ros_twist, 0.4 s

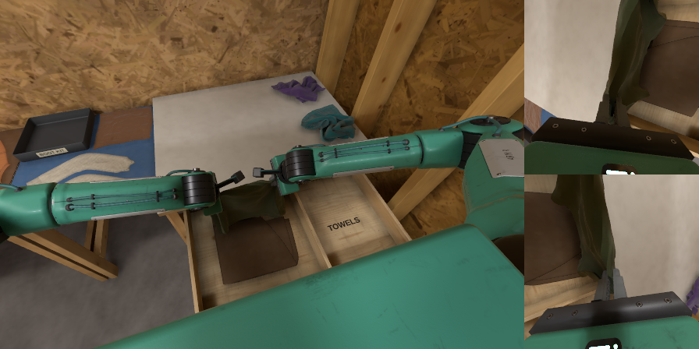R 540 -192 238, 46 13 -88, 88 1 47, 7. L 537 -3 240, 45 -15 -88, -89 -1 -46, 9. Base. Head -17 53. Camera 127 -23 861, 58 -18 -80, -30 -96 0

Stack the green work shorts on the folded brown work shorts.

right_twist: {linear: {x: -0.021, y: 0.000, z: -0.059}, angular: {x: 0.00, y: 0.00, z: 0.00}}
right_gripper: {position: 0.005}
left_twist: {linear: {x: -0.021, y: 0.000, z: -0.059}, angular: {x: 0.00, y: 0.00, z: 0.00}}
left_gripper: {position: 0.005}
cmd_vel: {linear: {x: 0.000, y: 0.000}, angular: {z: 0.000}}
head: {pan: 0.00, tilt: 0.00}
